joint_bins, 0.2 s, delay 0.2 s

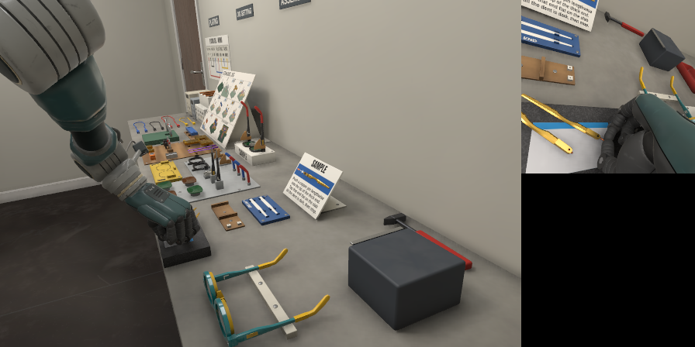R joints 42 60 -104 114 4 -77 139, 352 -272 19, 6 5 -100, 66 -75 0, 0, tips 18 40 106, 19 51 108, 7 44 70, -10 41 62, -22 40 57. Torso joints 852. Base. Camera 130 -868 382, 55 76 -35, 79 -61 -7

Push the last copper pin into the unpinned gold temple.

128 129 128 129 127 129 128 1 128 128 128 128 128 128 128 128 128 128 128 128 128 128 128 128 128 128 128
